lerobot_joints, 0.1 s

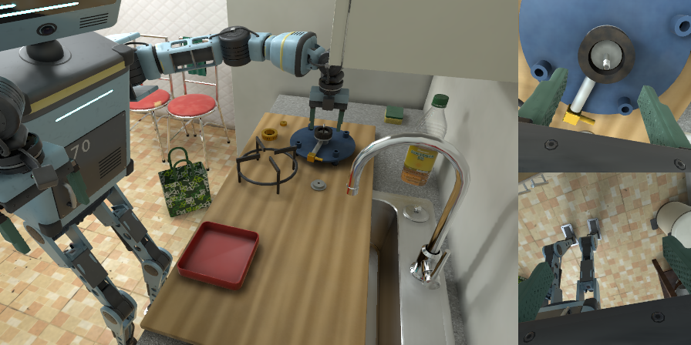R joints 5 133 31 127 132 -75 48, 334 -274 265, 0 0 -100, 0 -100 0, 110. L joints 117 39 -105 48 -79 89 -71, 617 434 132, -1 1 -100, 98 21 -1, 72. Torso joints 473. Base. Camera 819 -488 669, -34 71 -62, 91 41 -2
{"right_j1.pos": 5.0, "right_j2.pos": 133.1, "right_j3.pos": 31.2, "right_j4.pos": 126.6, "right_j5.pos": 131.8, "right_j6.pos": -75.5, "right_j7.pos": 48.0, "right_grip.pos": 100, "left_j1.pos": 117.0, "left_j2.pos": 39.4, "left_j3.pos": -104.6, "left_j4.pos": 47.5, "left_j5.pos": -79.3, "left_j6.pos": 89.5, "left_j7.pos": -70.6, "left_grip.pos": 65, "t1.pos": 473.1, "forward.pos": 0.0, "left.pos": 0.0, "turn_left.pos": 0.0}

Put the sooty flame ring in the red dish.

{"right_j1.pos": 5.1, "right_j2.pos": 133.1, "right_j3.pos": 31.2, "right_j4.pos": 126.6, "right_j5.pos": 131.8, "right_j6.pos": -75.5, "right_j7.pos": 47.9, "right_grip.pos": 100, "left_j1.pos": 116.5, "left_j2.pos": 40.7, "left_j3.pos": -104.6, "left_j4.pos": 46.5, "left_j5.pos": -79.7, "left_j6.pos": 89.2, "left_j7.pos": -72.9, "left_grip.pos": 65, "t1.pos": 473.1, "forward.pos": 0.0, "left.pos": 0.0, "turn_left.pos": 0.0}
